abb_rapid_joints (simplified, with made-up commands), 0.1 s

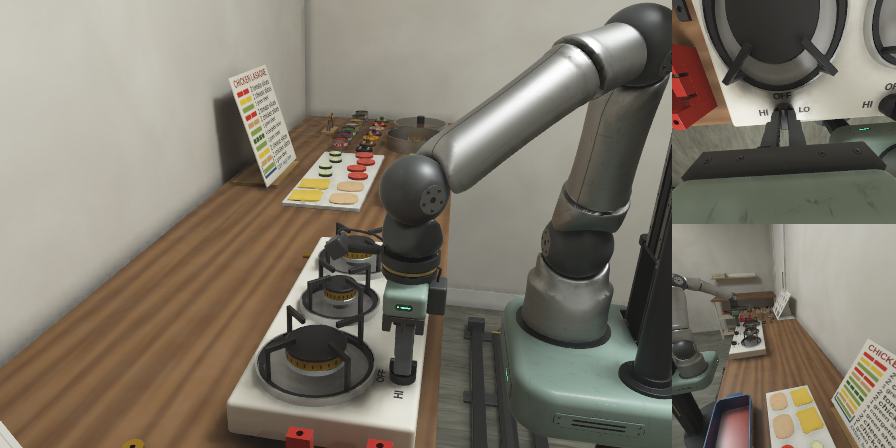R joints -98 22 -53 107 20 61 37, 307 374 88, 0 0 -100, -1 -100 0, 11. Torso joints 419. Base. Camera 277 986 518, 17 -91 -38, -98 -19 1
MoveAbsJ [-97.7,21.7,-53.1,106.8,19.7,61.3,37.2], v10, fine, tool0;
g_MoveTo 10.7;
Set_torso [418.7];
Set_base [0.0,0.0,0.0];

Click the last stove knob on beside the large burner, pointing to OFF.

MoveAbsJ [-97.5,21.7,-53.1,106.6,19.7,61.4,37.1], v10, fine, tool0;
g_MoveTo 22.7;
Set_base [0.0,-0.2,0.0];
